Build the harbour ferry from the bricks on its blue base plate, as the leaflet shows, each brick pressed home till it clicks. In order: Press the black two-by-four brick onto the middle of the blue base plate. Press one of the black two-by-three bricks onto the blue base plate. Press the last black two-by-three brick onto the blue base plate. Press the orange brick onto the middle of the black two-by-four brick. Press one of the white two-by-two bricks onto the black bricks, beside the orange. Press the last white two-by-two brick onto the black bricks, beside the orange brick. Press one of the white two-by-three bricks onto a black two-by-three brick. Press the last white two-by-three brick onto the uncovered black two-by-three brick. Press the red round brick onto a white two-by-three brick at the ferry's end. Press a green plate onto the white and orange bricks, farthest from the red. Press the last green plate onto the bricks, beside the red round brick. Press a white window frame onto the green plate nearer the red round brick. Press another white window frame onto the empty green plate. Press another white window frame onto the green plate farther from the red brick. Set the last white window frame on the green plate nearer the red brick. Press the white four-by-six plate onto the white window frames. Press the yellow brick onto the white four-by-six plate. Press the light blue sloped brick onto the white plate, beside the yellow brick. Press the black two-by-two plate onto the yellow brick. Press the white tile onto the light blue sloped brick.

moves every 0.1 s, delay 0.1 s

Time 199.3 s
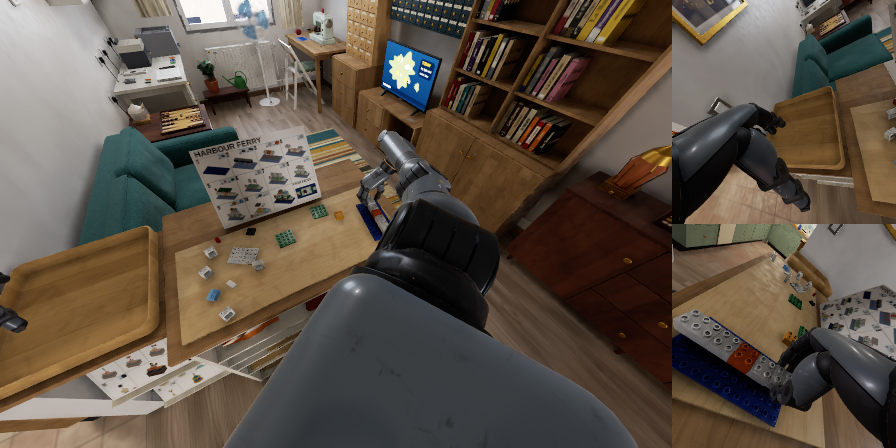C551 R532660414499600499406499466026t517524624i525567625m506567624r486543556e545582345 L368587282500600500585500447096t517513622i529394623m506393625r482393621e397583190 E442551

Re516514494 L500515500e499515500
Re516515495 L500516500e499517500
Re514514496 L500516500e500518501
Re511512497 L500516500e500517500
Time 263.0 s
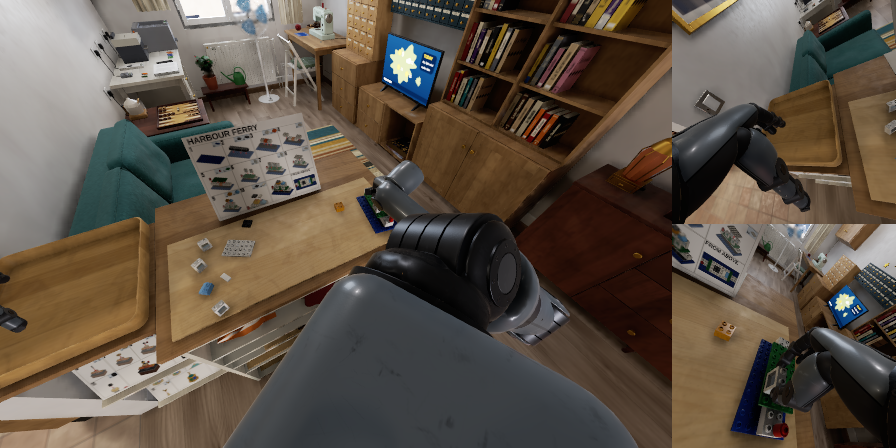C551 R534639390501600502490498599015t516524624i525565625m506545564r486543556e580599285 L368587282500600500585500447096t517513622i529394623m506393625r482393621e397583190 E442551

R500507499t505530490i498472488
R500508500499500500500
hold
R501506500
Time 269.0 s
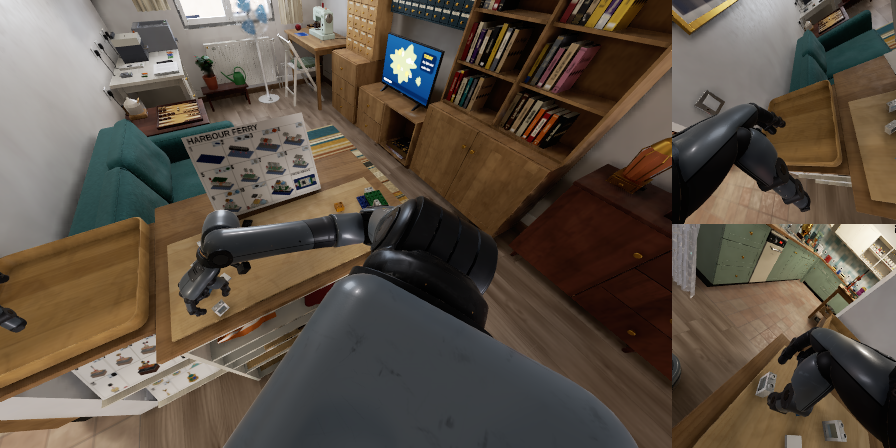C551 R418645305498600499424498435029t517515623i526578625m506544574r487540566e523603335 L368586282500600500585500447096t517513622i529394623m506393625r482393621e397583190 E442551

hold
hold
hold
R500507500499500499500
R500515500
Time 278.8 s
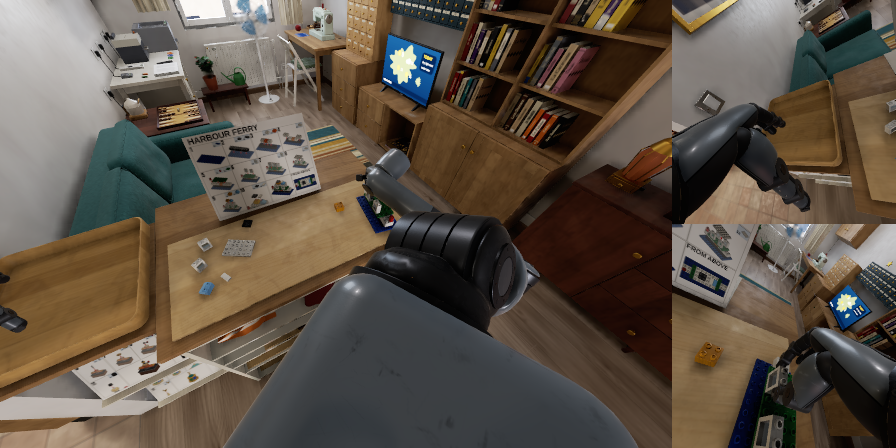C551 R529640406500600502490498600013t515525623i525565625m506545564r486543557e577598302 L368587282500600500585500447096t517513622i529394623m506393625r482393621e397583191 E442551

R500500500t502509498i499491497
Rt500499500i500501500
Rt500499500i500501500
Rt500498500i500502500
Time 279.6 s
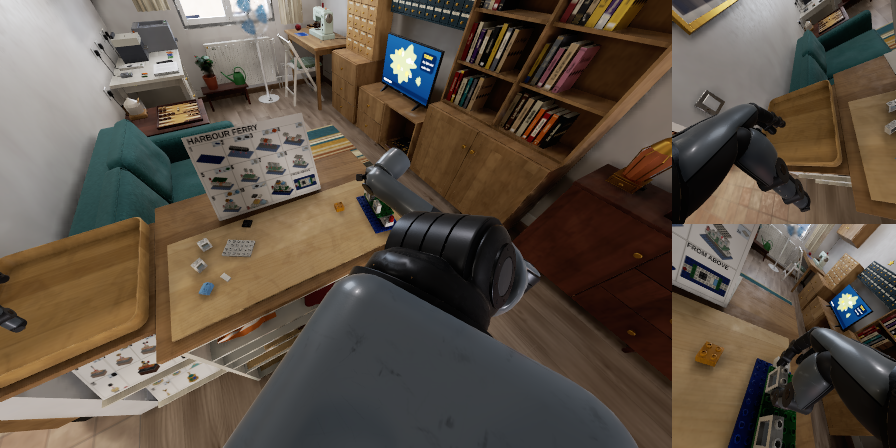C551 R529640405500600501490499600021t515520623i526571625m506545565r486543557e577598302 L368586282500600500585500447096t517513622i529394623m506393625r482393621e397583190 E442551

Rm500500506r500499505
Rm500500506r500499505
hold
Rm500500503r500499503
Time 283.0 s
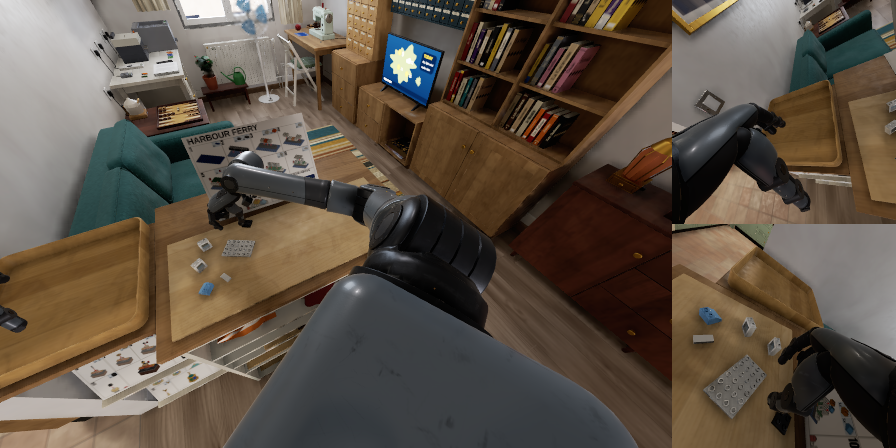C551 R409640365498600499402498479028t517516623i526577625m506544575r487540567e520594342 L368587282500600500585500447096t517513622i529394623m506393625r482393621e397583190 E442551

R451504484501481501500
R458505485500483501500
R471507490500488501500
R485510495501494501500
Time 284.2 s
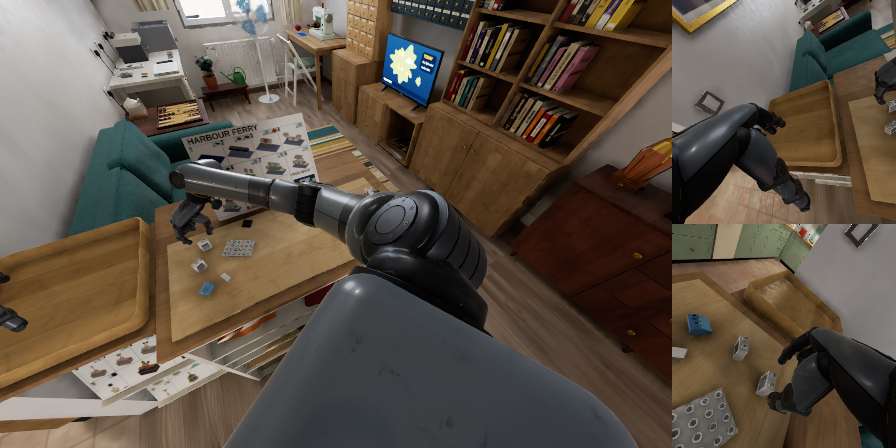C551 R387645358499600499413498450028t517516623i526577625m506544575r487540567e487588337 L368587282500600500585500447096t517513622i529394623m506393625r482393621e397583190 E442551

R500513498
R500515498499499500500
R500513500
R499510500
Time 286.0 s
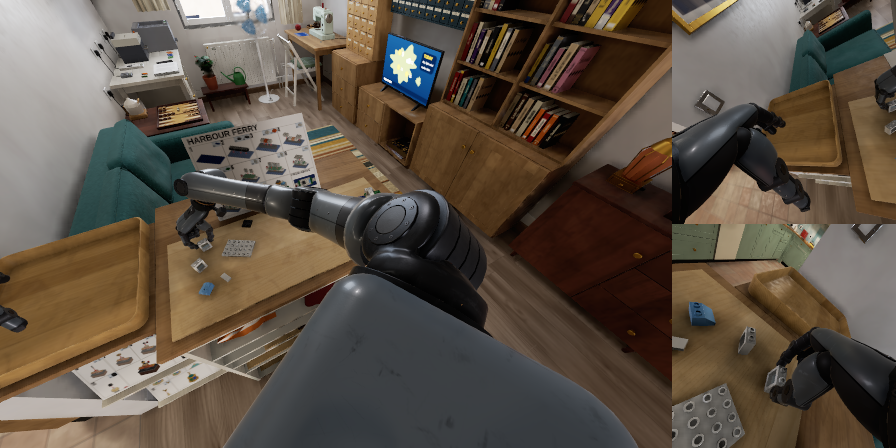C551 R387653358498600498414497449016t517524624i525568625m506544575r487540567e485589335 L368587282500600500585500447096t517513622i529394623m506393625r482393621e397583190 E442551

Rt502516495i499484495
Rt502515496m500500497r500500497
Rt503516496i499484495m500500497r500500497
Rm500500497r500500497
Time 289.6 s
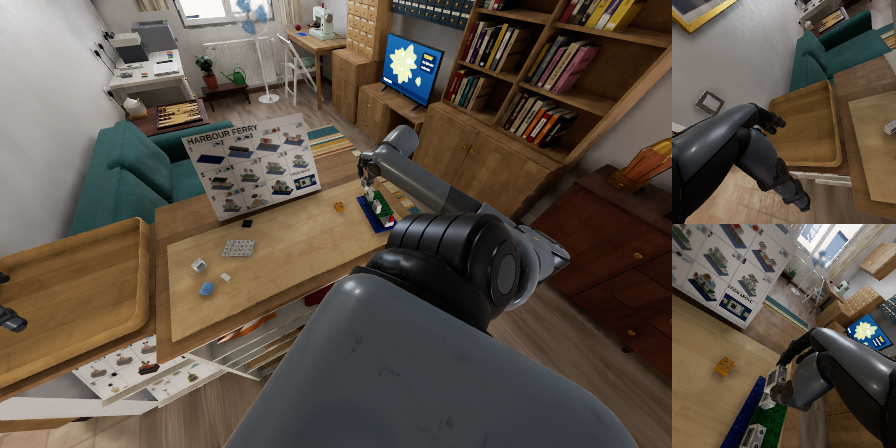C551 R526624404498600502469497595014t518525623i525567625m506545563r486543557e584588305 L368587282500600500585500447096t517513622i529394623m506393625r482393621e397583190 E442551

R531523510500512499500
R517526506500507499500
R507522503
R502515500500501500500
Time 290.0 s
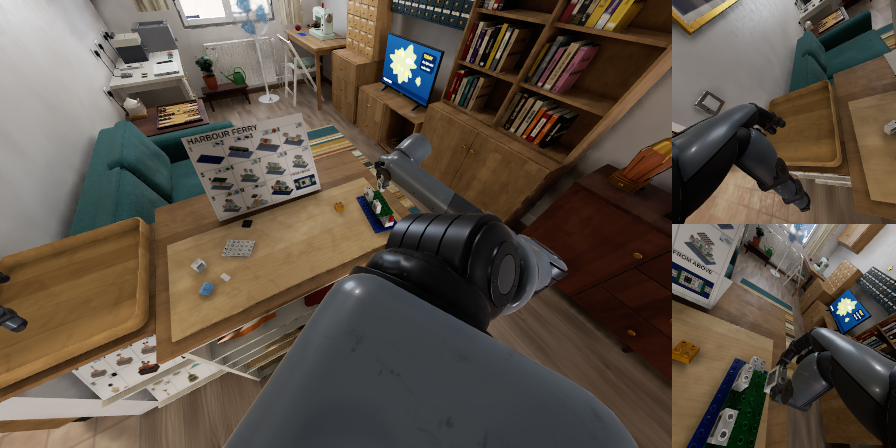C551 R540633409498600502487498599014t518525623i525567625m506545563r486543557e582591302 L368587282500600500585500447096t517513622i529394623m506393625r482393621e397583190 E442551

R500507499
Rt502516496
R500500500
hold
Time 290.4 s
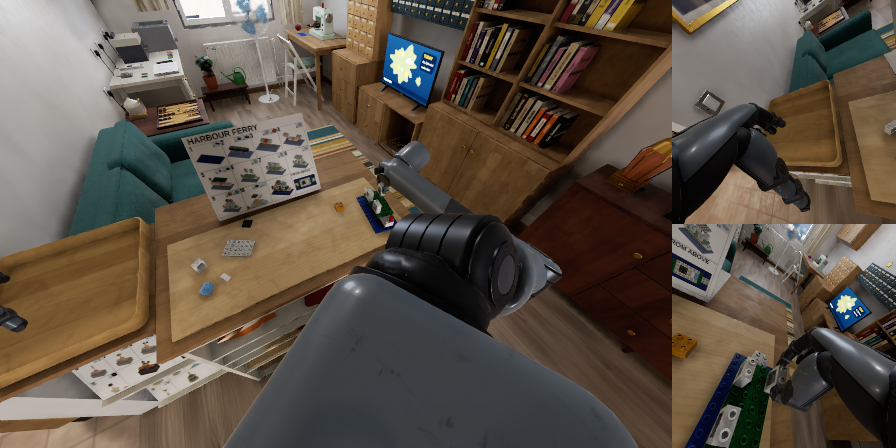C551 R540637409498600502488498599014t518525623i525567625m506545563r486543557e581593301 L368587282500600500585500447096t517513622i529394623m506393625r482393621e397583190 E442551

hold
R500500500
hold
hold
R500502499502501500500
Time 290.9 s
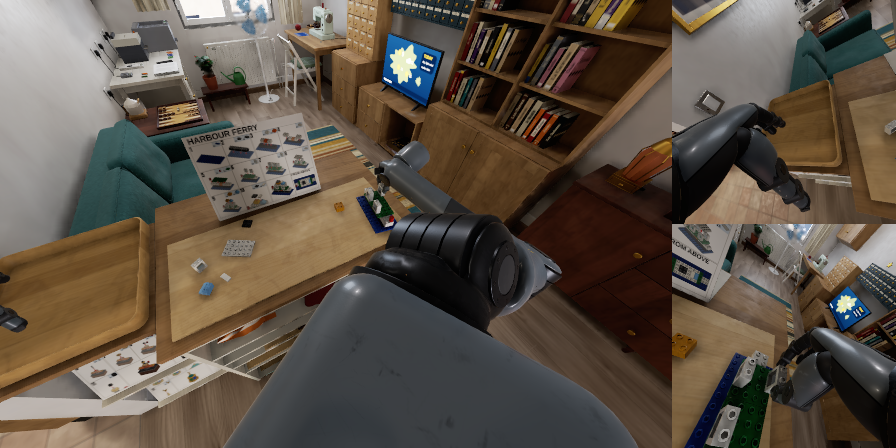C551 R540637409498600502488498599014t517525623i525567625m506545563r486543557e581593301 L368587282500600500585500447096t517513622i529394623m506393625r482393621e397583190 E442551

R499504499503502499500
R499505499
R500503499
R500502498
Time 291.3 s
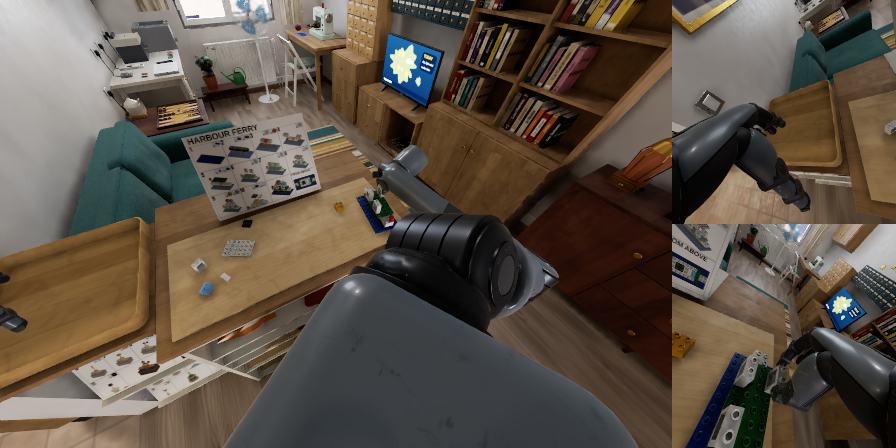C551 R540639409499600505490495599014t517525623i525567625m506545563r486543557e581594300 L368587282500600500585500447096t517513622i529394623m506393625r482393621e397583190 E442551

R500501498
R500500498
R502500498
hold
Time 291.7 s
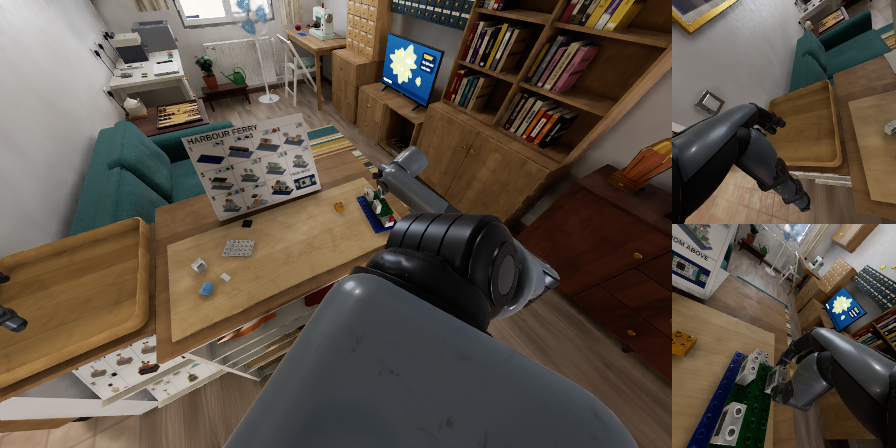C551 R540639408499600505489495599014t516525623i525567625m506545563r486543557e581594299 L368587282500600500585500447096t517513622i529394623m506393625r482393621e397583190 E442551

R502500501
R500500502
R498500502
hold
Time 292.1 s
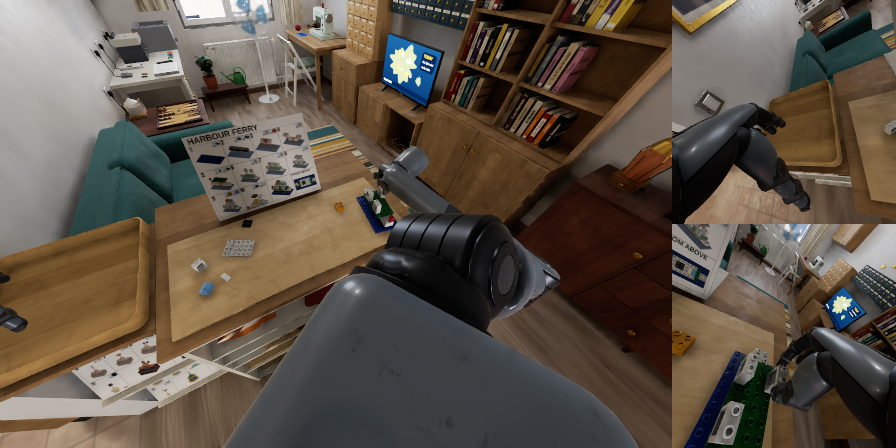C551 R541639408499600505489495599014t516525623i525567625m506545563r486543557e581594299 L368587282500600500585500447096t517513622i529394623m506393625r482393621e397583190 E442551

R500500499
hold
hold
hold
hold
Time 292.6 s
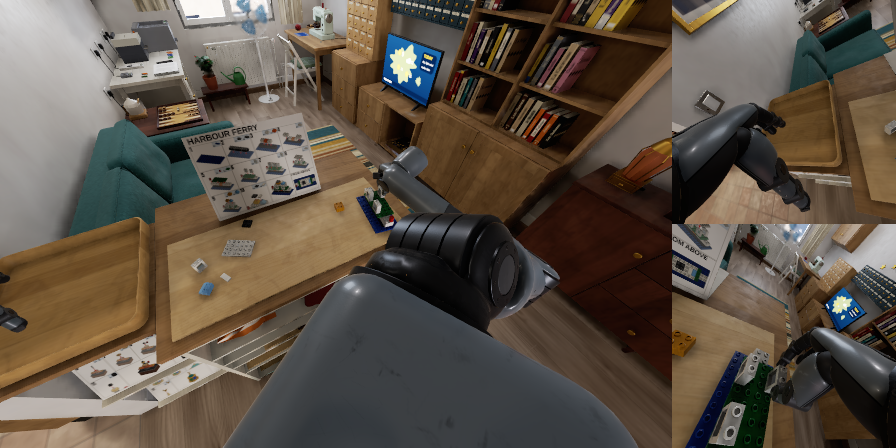C551 R540639408499600505490495599014t516525623i525567625m506545563r486543557e581594299 L368587282500600500585500447096t517513622i529394623m506393625r482393621e397583190 E442551

hold
R500502500t505523493i498477491
R500505500t505528491i498473489
R500507499i498473489
R500508499
R500507500i498473489
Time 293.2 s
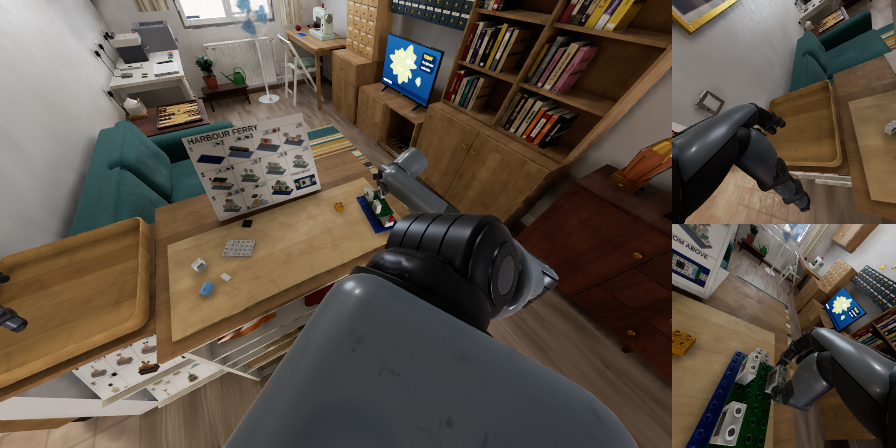C551 R540640409499600505489495599013t516526623i525566624m506545563r486543557e580595299 L368587282500600500585500447096t517513622i529394623m506393625r482393621e397583191 E442551

hold
hold
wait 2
R501504500t507533488i497468485
R501501500t505526492i498474490
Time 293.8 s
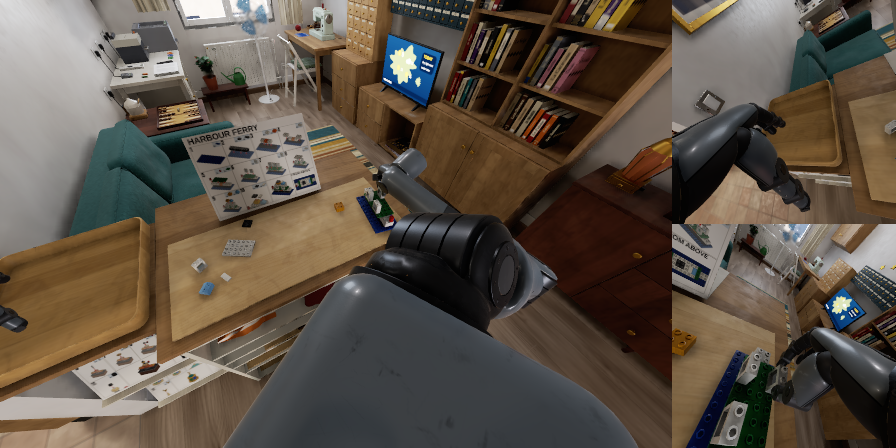C551 R540640409499600505490495599013t516526623i525567624m506545563r486543557e580595300 L368587282500600500585500447096t517513622i529394623m506393625r482393621e397583191 E442551

Rt502509498i499491498
R500501500t500499500i500501500
Rt500499500i500501500
Rt500498500i500502500
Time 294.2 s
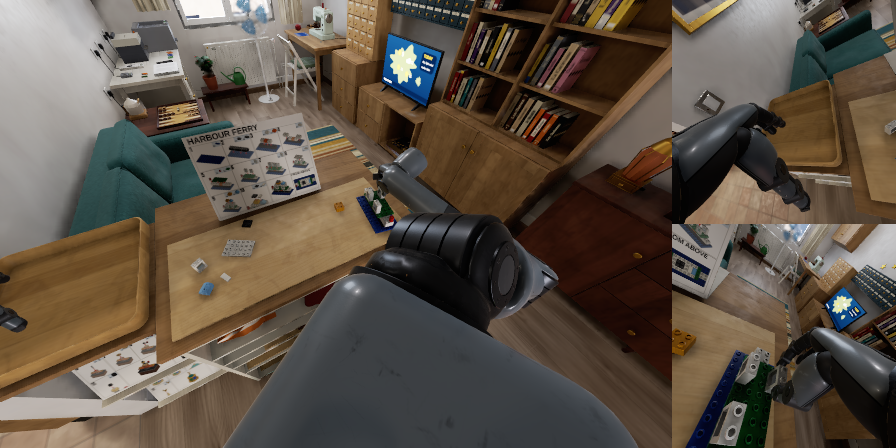C551 R540640408499600505490495599014t516525623i525568625m506545563r486543557e580595299 L368587282500600500585500447096t517513622i529394623m506393625r482393621e397583191 E442551

Rt500498500i500502500
Rt500494500i500505500m500499502r500499501
Rt501492500i501507500m500499505r500499505
Rm500500506r500497507
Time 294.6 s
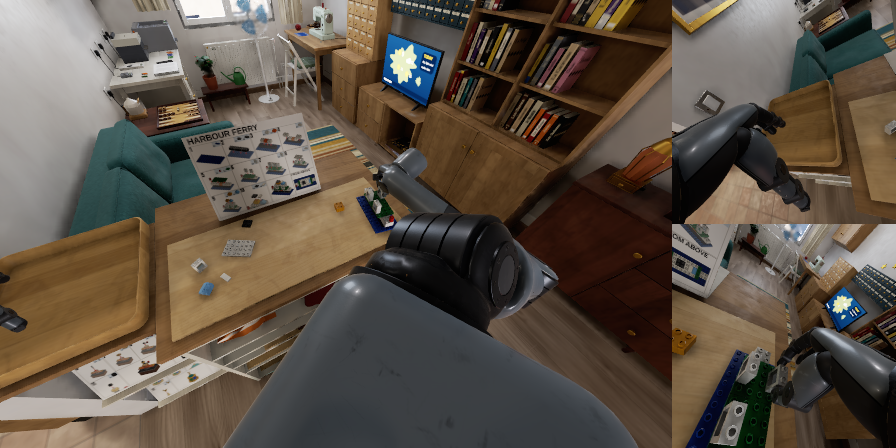C551 R540641408499600505490495599019t516522623i526571625m506545564r486543557e580595299 L368587282500600500585500447096t517513622i529394623m506393625r482393621e397583190 E442551

Rt501497500i500503500m500500506r500498507
Rm500500506r500499505
Rm500499505r500500503
hold
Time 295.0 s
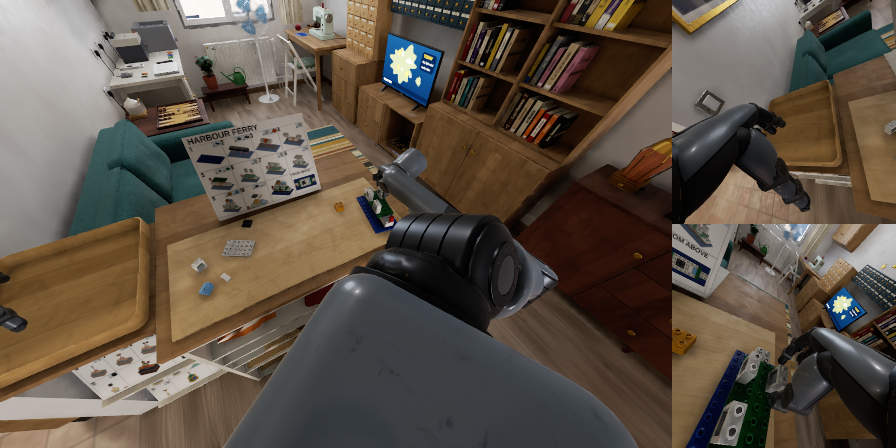C551 R540641408499600505489495599027t517516623i526576625m506544571r487540565e580595299 L368587282500600500585500447096t517513622i529394623m506393625r482393621e397583190 E442551

Rm500500502r500500501
hold
hold
R500491500t500499500i500501500
R499481499
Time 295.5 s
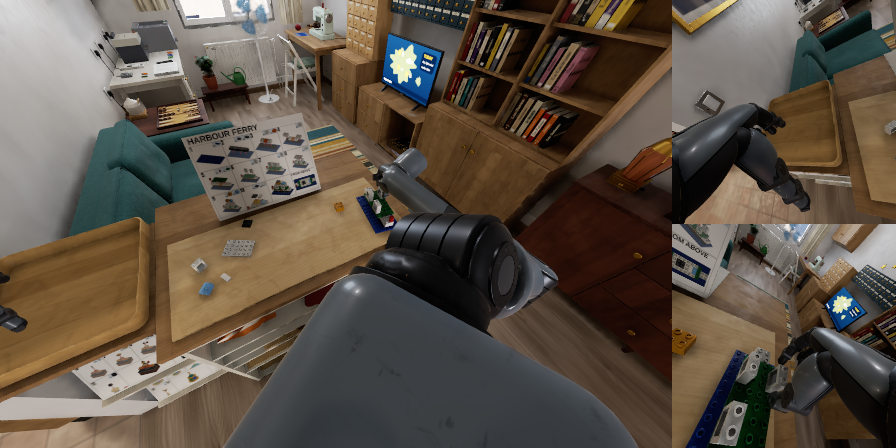C551 R540640408499600505490495599027t517516623i526576625m506544575r487540566e580595299 L368587282500600500585500447096t517513622i529394623m506393625r482393621e397583190 E442551

R491474495500496500500
R481473491499492500500e509486504
R467482485499486500500
R456493481500480500500
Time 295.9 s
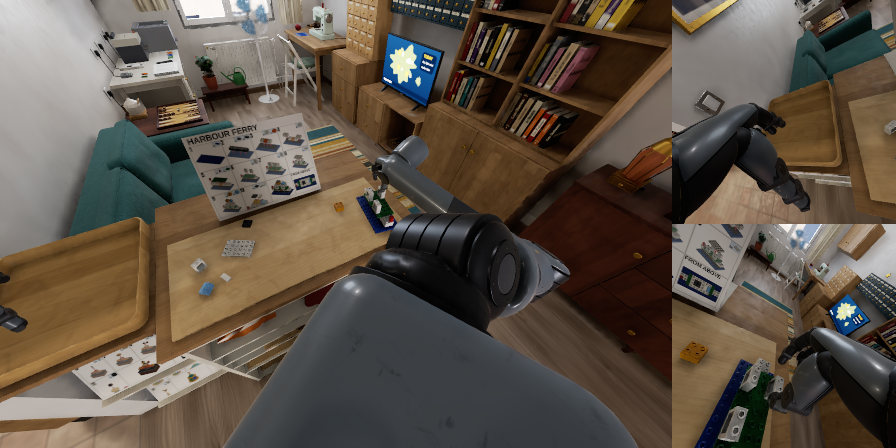C551 R535630406499600504482496598028t516516623i526577625m506544575r487540566e583591300 L368587282500600500585500447096t517513622i529394623m506393625r482393621e397583191 E442551

R450501482500478500500
R448503485499478500500
R447504489499477501500
R446505492500477501500
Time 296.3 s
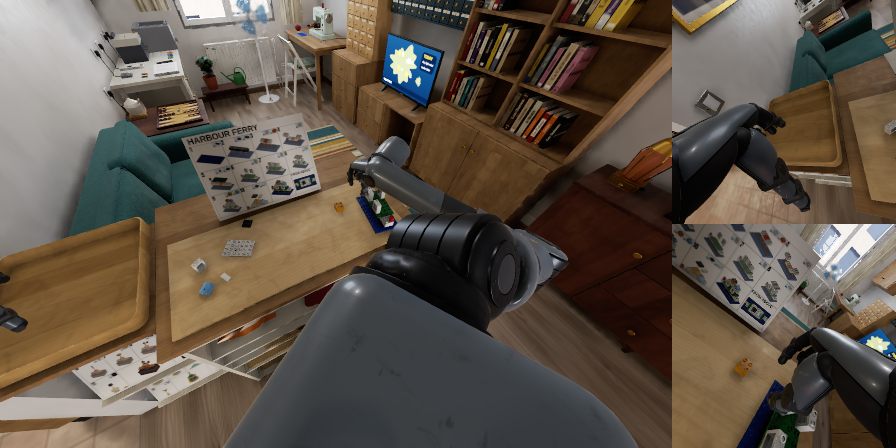C551 R513630398498600503451496587028t516516623i526577625m506544575r487540566e583589304 L368587282500600500585500447096t517513622i529394623m506393625r482393621e397583191 E442551

R446505492500478501500
R446504489500479500500
R448504486500480500500
R448503484500480501500
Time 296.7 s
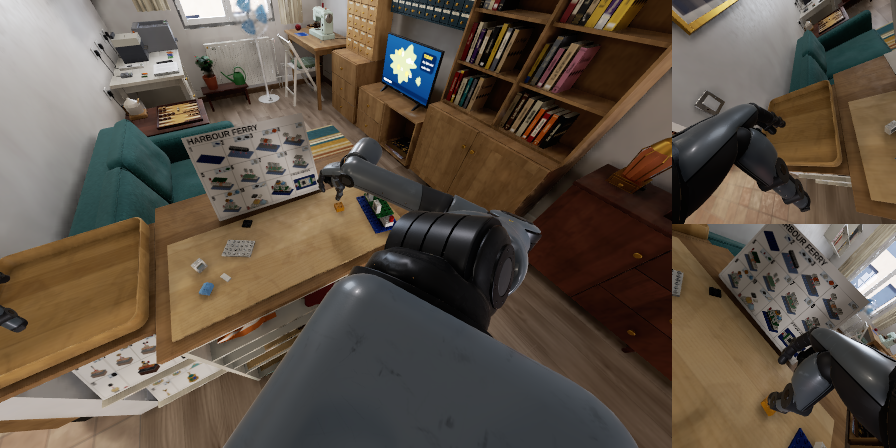C551 R490632394497600503426496567028t516516623i526577625m506544575r487540566e578588315 L368587282500600500585500447096t517513622i529394623m506393625r482393621e397583190 E442551

R449503481499480501500
R450504479499480500500
R452504476500480500500
R452504473500480501500
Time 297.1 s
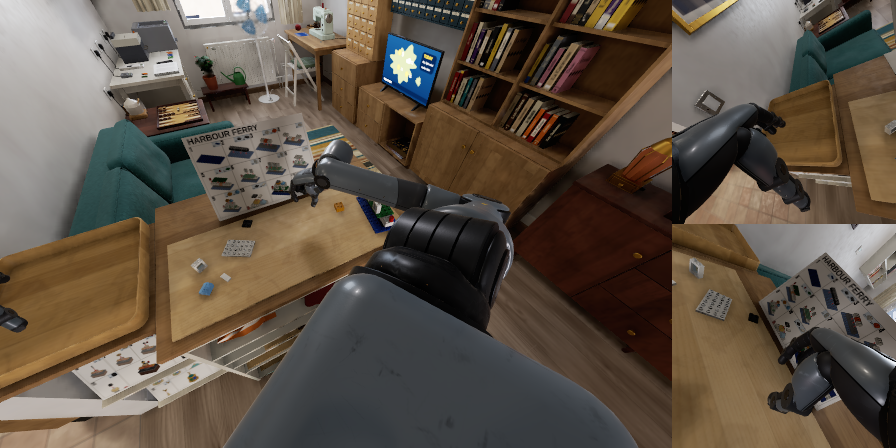C551 R469634385497600501409497542028t516516623i526577625m506544575r487540566e569587326 L368587282500600500585500447096t517513622i529394623m506393625r482393621e397583190 E442551

R453503470500479501500
R455503469500479501500
R458504467500479500500
R459504465499479500500
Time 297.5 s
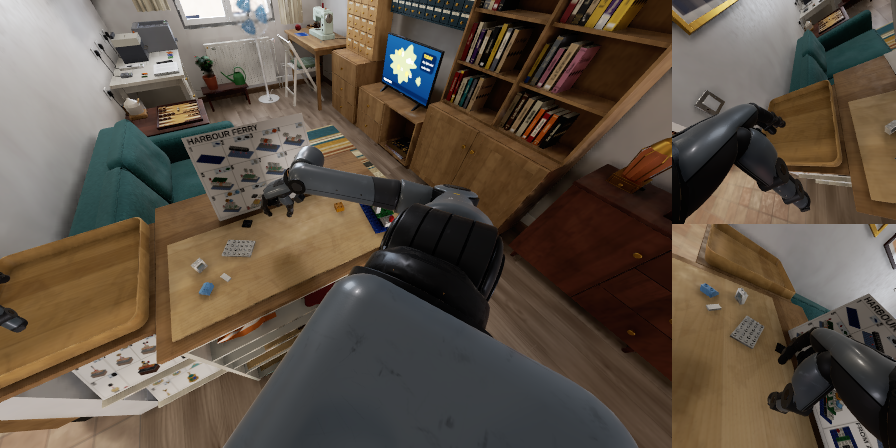C551 R449636373497600500401497513028t516516623i526577625m506544575r487540566e559588335 L368587282500600500585500447096t517513622i529394623m506393625r482393621e397583190 E442551

R458504465499478501500
R457504467500477501500
R454504470500477500500
R452504475500478500500
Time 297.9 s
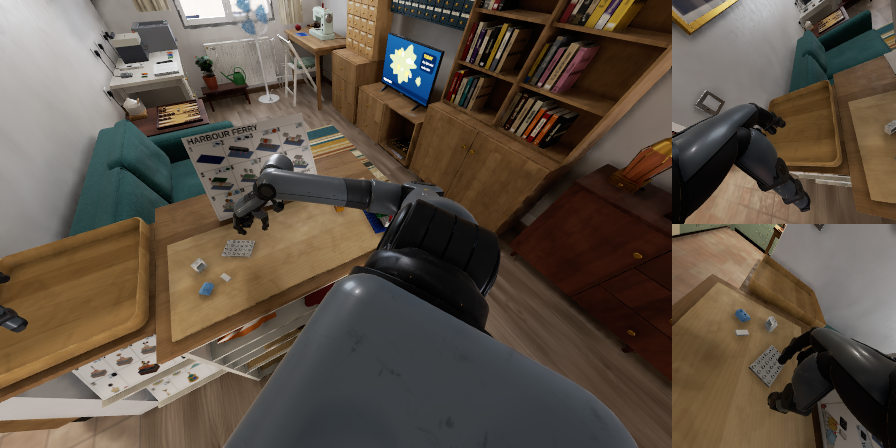C551 R431638358497600499402497480028t516516623i526577625m506544575r487540566e544590341 L368587282500600500585500447096t517513622i529394623m506393625r482393621e397583190 E442551

R450504477500479500500
R450504477500479500500
R450503477500478501500
R452503477500479501500
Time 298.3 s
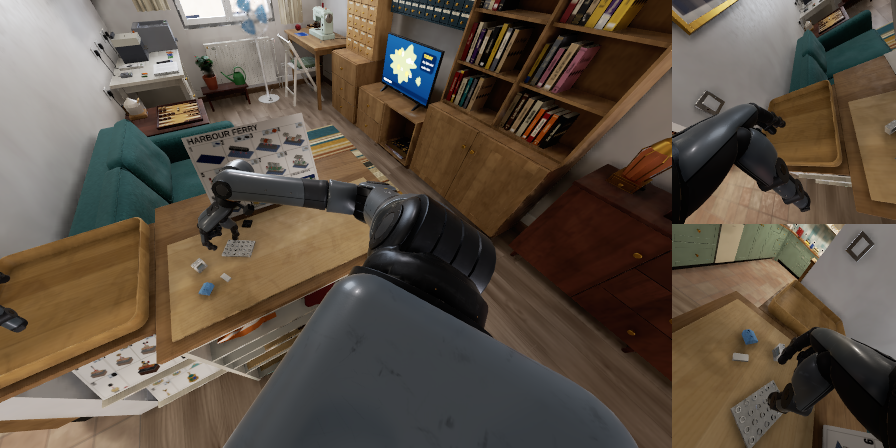C551 R410640348498600498414498449028t516516623i526577625m506544575r487540566e520593343 L368587282500600500585500447096t517513622i529394623m506393625r482393621e397583190 E442551

R455504479500481500500
R461505482501483500500
R474508488501489501500
R487510493500494501500
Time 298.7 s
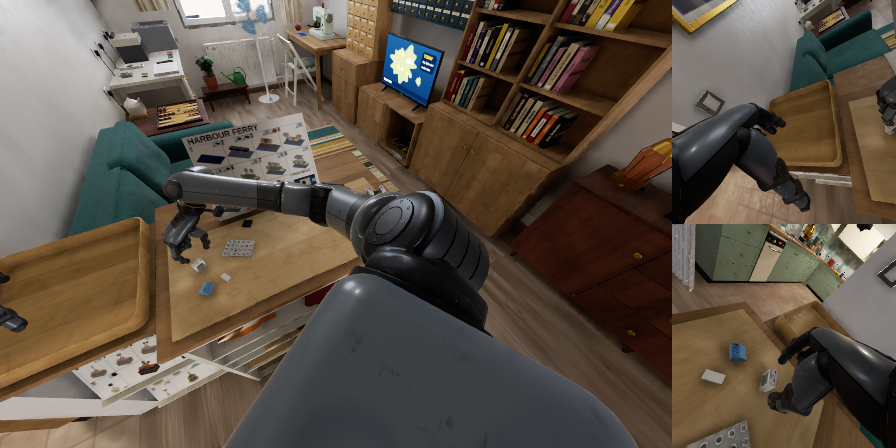C551 R392642339499600498431498428028t516516623i526577625m506544575r487540566e495590339 L368587282500600500585500447096t517513622i529394623m506393625r482393621e397583190 E442551

R496508498
L502499501
hold
L500500499
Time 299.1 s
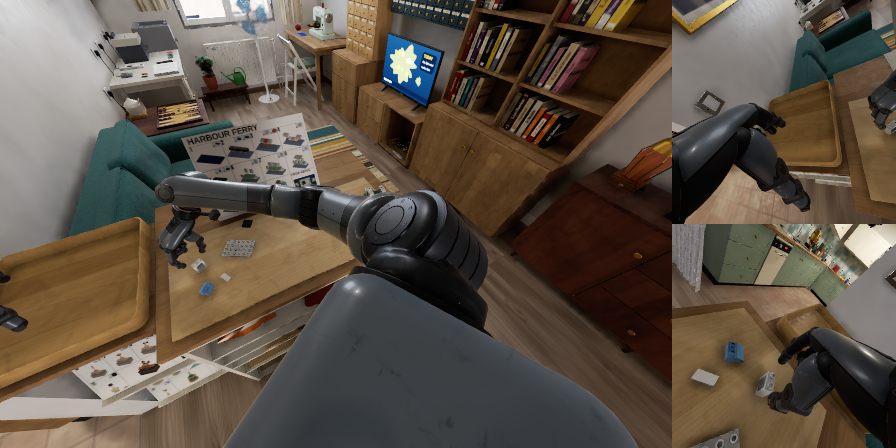C551 R390644338499600497433497426028t516516623i526577625m506544575r487540566e489589337 L368587282500600500585500447096t517513622i529394623m506393625r482393621e397583190 E442551

L499500499
hold
hold
hold
R500507499
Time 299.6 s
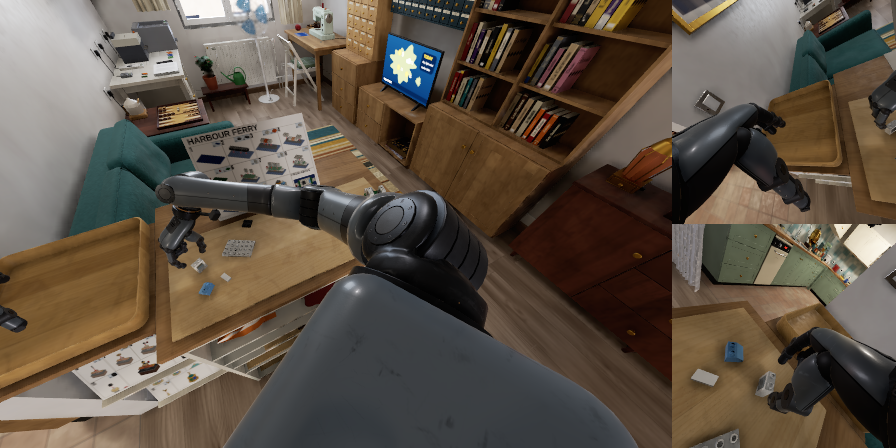C551 R390644338499600497433497426028t516516623i526577625m506544575r487540566e489590337 L368587282500600500585500447096t517513622i529394623m506393625r482393621e397583190 E442551

R500514498501499500500
R500517498
R500515499
R500511500
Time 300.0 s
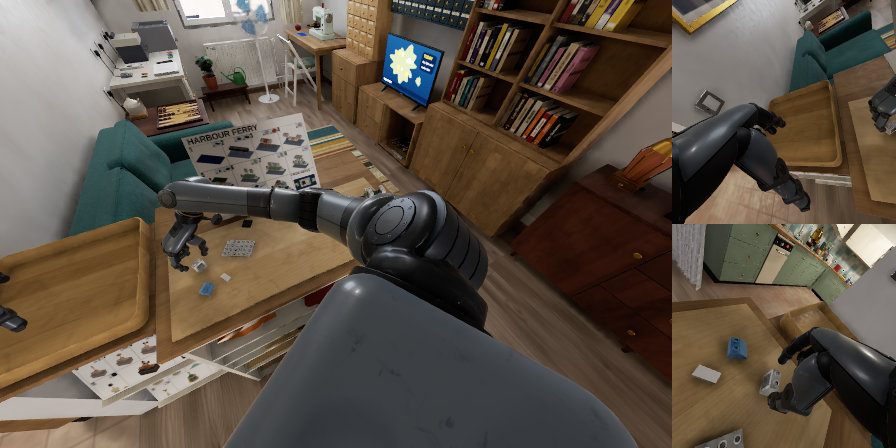C551 R390649338499600498434498425028t516516623i526577625m506544575r487540566e488591336 L368587282500600500585500447096t517513622i529394623m506393625r482393621e397583190 E442551

R500507500
hold
hold
R500500500t501503500i500497500
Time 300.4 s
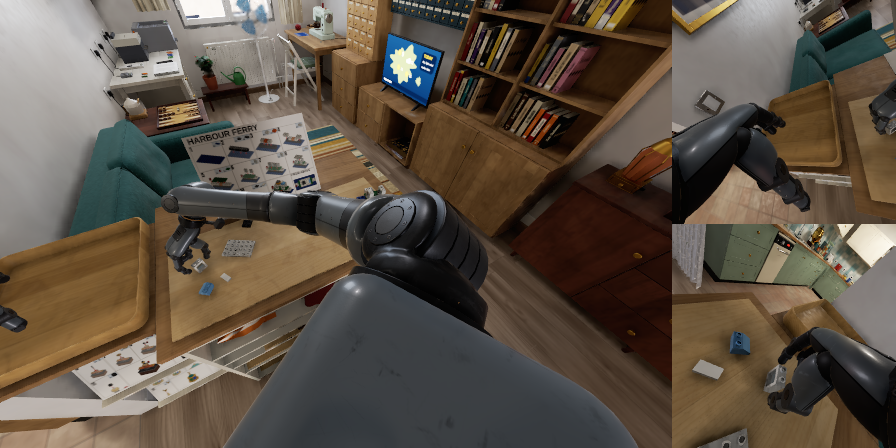C551 R390653338499600498434498425028t516516623i526577625m506544575r487540566e488591334 L368587282500600500585500447096t517513622i529394623m506393625r482393621e397583190 E442551

Rt500505500i499495500
hold
Rt500504500i500495500
Rt500504500i499495500
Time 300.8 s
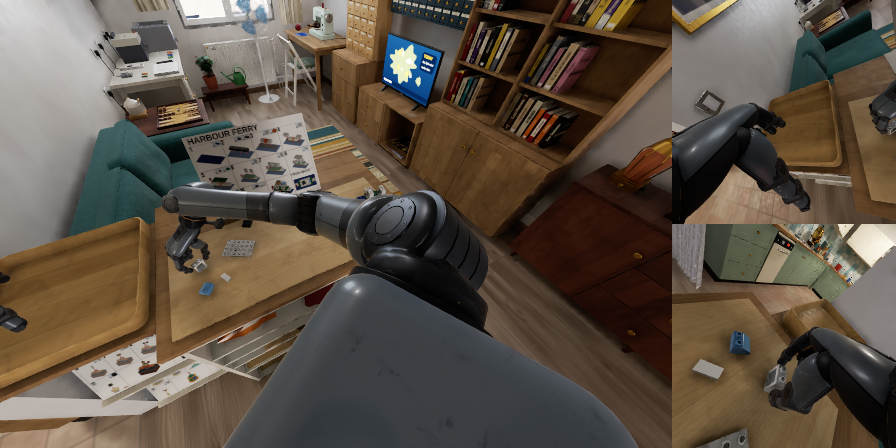C551 R390653338499600498434498425022t517520623i526573625m506544575r487540566e488591334 L368587282500600500585500447096t517513622i529394623m506393625r482393621e397583190 E442551

Ri499495500
Rt500503500i500495500
Rt500504500i499495500
Rt500502500i500497500
Rt501508499i500492498m500500498r500500498
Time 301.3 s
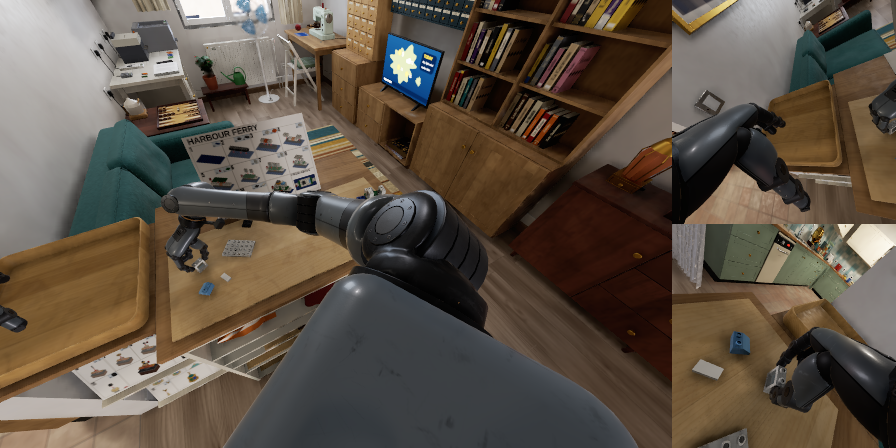C551 R390653338499600498434498425016t517523624i525567625m506544575r487540566e488591335 L368587282500600500585500447096t517513622i529394623m506393625r482393621e397583190 E442551

Rt501514497i499487496m500500497r500500497
Rt502515496i499485495
Rt502517496i499484495m500500497r500500497
Rm500500497r500500497
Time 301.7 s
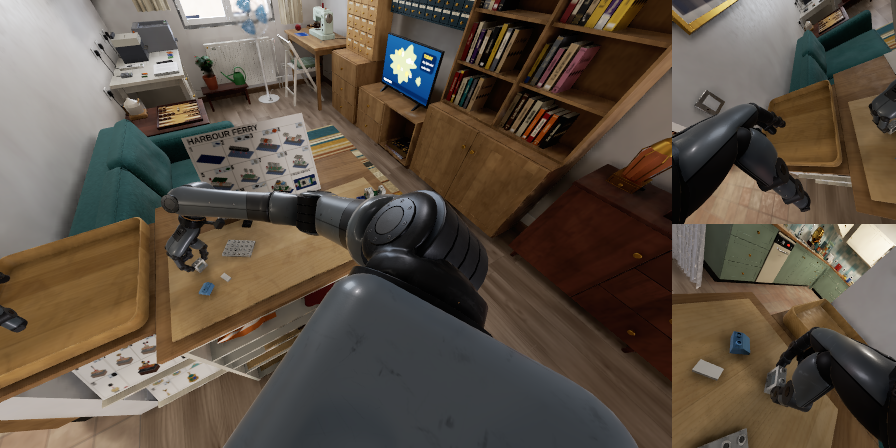C551 R390653338499600498434498425014t516524623i525566625m506544572r487540564e488591335 L368587282500600500585500447096t517513622i529394623m506393625r482393621e397583190 E442551

Rm500500497
Rt504516496m500500497r500500497
hold
R500499499m500500497r500501497
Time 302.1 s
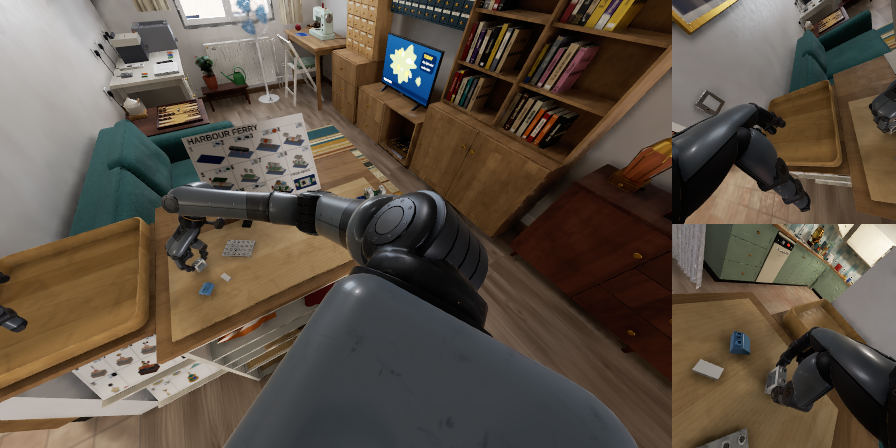C551 R390653338499600498434498425014t515525623i525566625m506544569r487540561e488591335 L368587282500600500585500447096t517513622i529394623m506393625r482393621e397583190 E442551

R501492500
R504486501500502500500m500500497r500501498
R515483506500507500500
R529485511500512500500
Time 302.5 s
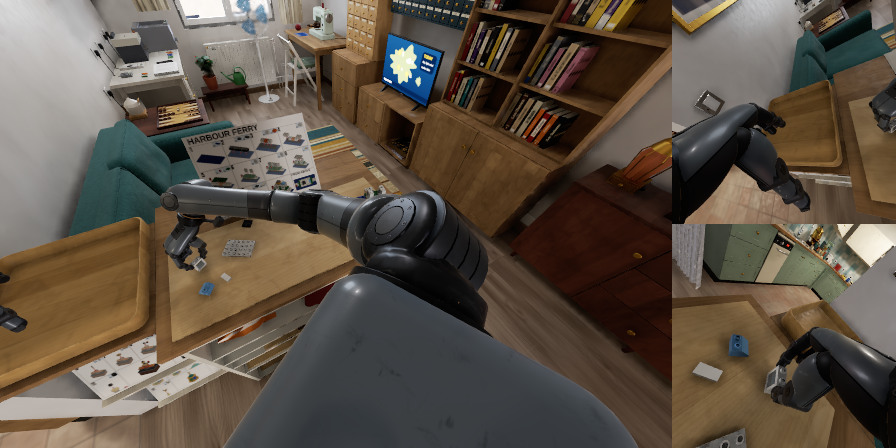C551 R390650338498600498433498426014t516525623i525566625m506544566r487541558e490591336 L368587282500600500585500447096t517513622i529394623m506393625r482393621e397583190 E442551

R542487515499517500500i499484495m500501498r500501499
R550490517499520500500
R552491518500521500500
R551491518500522500500
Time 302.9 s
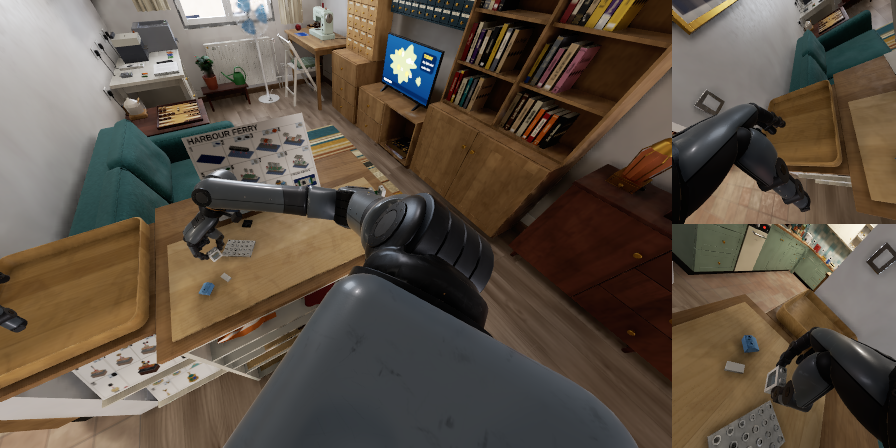C551 R406644344498600499418498443014t516525623i525566625m506545563r487542557e512594341 L368587282500600500585500447096t517513622i529394623m506393625r482393621e397583190 E442551

R550492518499522499500
R550492519499522499500
R547492524500522500500
R544491530500523500500
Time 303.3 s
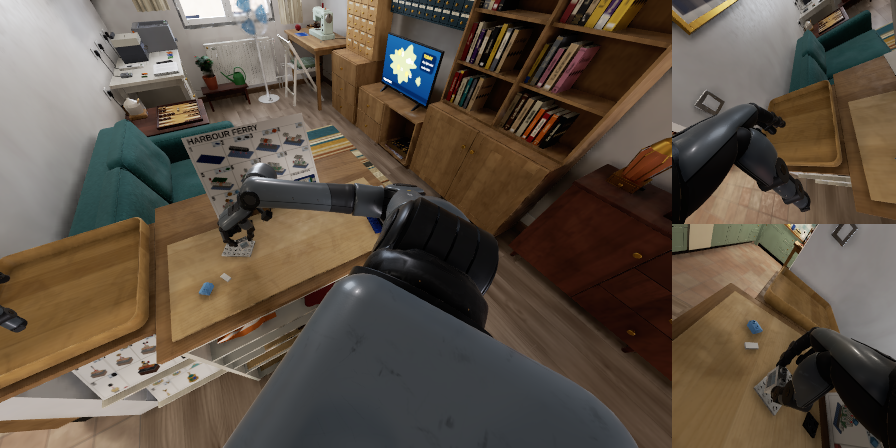C551 R428640352498600499404498473014t516525623i525566625m506545563r486542556e538592341 L368587282500600500585500447096t517513622i529394623m506393625r482393621e397583190 E442551

R541491535500523500500
R539492537500522499500
R540492536500521499500
R542492534500521499500
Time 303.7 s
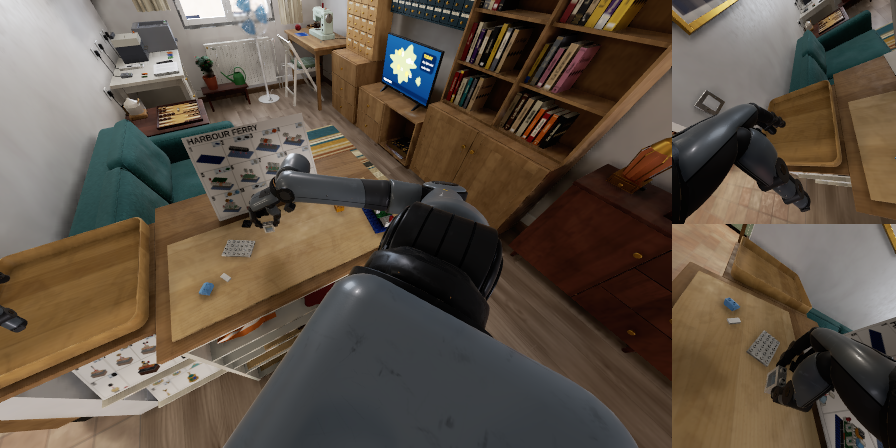C551 R446636366497600500400497506014t516525623i525566625m506545563r486542556e555587337 L368587282500600500585500447096t517513622i529394623m506393625r482393621e397583190 E442551

R544493532500520500500
R545493529500519500500
R546492527500519499500
R547492525500519499500
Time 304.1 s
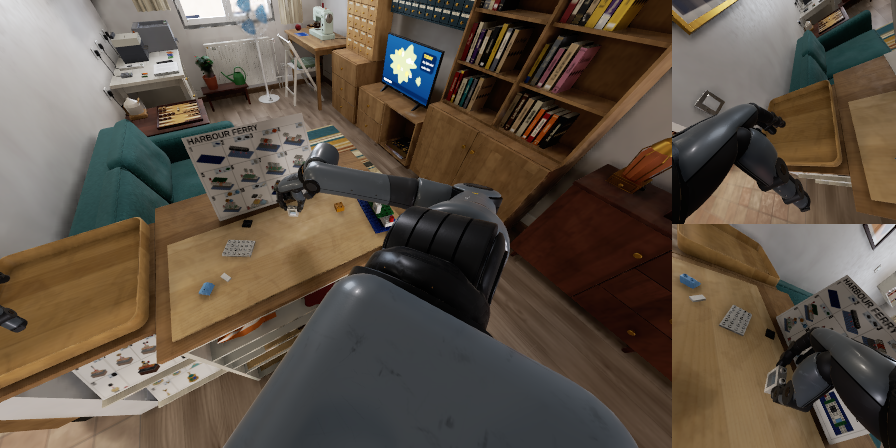C551 R464633380497600500406497535014t516525623i525566625m506545563r486542556e568584330 L368587282500600500585500447096t517513622i529394623m506393625r482393621e397583190 E442551

R549493522501519499500t505516496r500501500
R551494520500519499500
R552493517500518500500
R552493514500518500500
